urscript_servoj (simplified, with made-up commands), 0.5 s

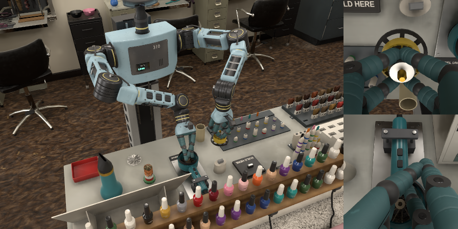R joints 93 10 -116 97 -134 75 17, 538 -8 113, 66 -10 -74, -10 -99 5, 0, tips 19 19 129, 19 30 141, -19 10 140, -19 -10 140. L joints 103 30 -113 84 -77 75 -45, 530 142 157, 0 0 -100, -10 -100 0, 0, tips 20 5 128, 19 -7 129, -19 -9 129, -19 10 130. Torso joints 697. Base. Camera 1233 -399 929, -72 33 -61, 44 90 -4
right: servoj([1.6317, 0.1718, -2.0250, 1.7004, -2.3334, 1.3059, 0.3003])
right: rq_move(255)
right: set_thumb([0.019, 0.019, 0.129])
right: set_index([0.019, 0.030, 0.141])
right: set_middle([-0.019, 0.010, 0.140])
right: set_ring([-0.019, -0.010, 0.140])
left: servoj([1.7992, 0.5274, -1.9712, 1.4742, -1.3420, 1.3114, -0.7898])
left: rq_move(255)
left: set_thumb([0.020, 0.005, 0.128])
left: set_index([0.019, -0.007, 0.129])
left: set_middle([-0.019, -0.009, 0.129])
left: set_ring([-0.019, 0.010, 0.130])
set_torso([0.697])
set_base([0.000, 0.000, 0.0000])

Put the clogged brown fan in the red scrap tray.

right: servoj([1.5556, 0.1442, -2.0746, 1.6994, -2.4166, 1.3091, 0.3830])
right: set_thumb([0.019, 0.032, 0.115])
right: set_index([0.019, 0.016, 0.140])
right: set_ring([-0.019, -0.012, 0.140])
left: servoj([1.8007, 0.5285, -1.9708, 1.4767, -1.3420, 1.3121, -0.7884])
left: set_thumb([0.018, -0.007, 0.121])
left: set_index([0.019, 0.019, 0.113])
left: set_middle([-0.019, 0.016, 0.114])
left: set_ring([-0.019, -0.019, 0.112])
set_base([0.000, 0.000, -0.0001])
